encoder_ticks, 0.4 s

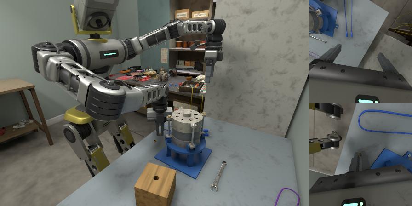R joints 74 15 -100 102 -108 80 -27, 350 2 25, 0 0 -100, 89 45 0, 9. L joints 115 33 -112 79 -68 87 -139, 518 194 259, 0 0 -100, 0 100 0, 110. Torso joints 417. Base. Camera 592 -540 426, -41 83 -39, 90 43 -2
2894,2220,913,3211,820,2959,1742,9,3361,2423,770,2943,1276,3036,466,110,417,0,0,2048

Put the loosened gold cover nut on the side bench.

2878,2216,902,3195,803,2945,1748,0,3361,2422,770,2942,1277,3036,465,110,417,0,0,2048
